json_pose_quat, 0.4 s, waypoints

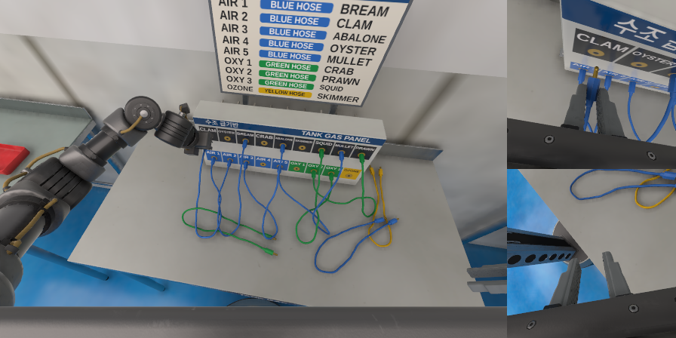R 220 -491 234, 10 53 -84, 75 -60 -29, 30. L 639 165 201, 49 -16 -86, -16 -98 9, 15. Base. Head 0 54. Camera 123 0 790, 58 0 -81, 0 -100 0
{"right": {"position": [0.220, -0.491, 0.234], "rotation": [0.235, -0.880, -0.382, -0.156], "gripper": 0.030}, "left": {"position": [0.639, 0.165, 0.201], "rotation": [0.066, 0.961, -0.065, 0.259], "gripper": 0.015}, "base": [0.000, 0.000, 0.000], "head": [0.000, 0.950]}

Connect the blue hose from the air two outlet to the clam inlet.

{"left": {"position": [0.641, 0.165, 0.199], "gripper": 0.000}, "head": [-0.002, 0.952]}
